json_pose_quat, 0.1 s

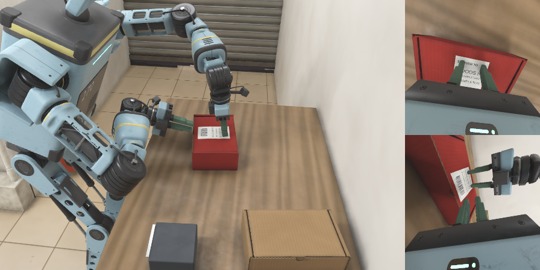R 443 -25 120, 95 10 -28, 28 4 96, 14. L 566 12 91, 14 1 -99, 10 -99 0, 36. Base. Camera 605 -1029 799, -9 81 -58, 99 12 1
{"right": {"position": [0.443, -0.025, 0.120], "rotation": [0.402, 0.534, 0.597, 0.443], "gripper": 0.014}, "left": {"position": [0.566, 0.012, 0.091], "rotation": [0.001, -0.996, -0.051, -0.069], "gripper": 0.036}, "base": [0.000, 0.000, 0.000]}

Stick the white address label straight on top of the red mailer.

{"right": {"position": [0.458, -0.067, 0.134], "rotation": [0.386, 0.546, 0.611, 0.425], "gripper": 0.040}, "left": {"position": [0.548, 0.011, 0.099], "rotation": [-0.001, -0.996, -0.051, -0.070]}}
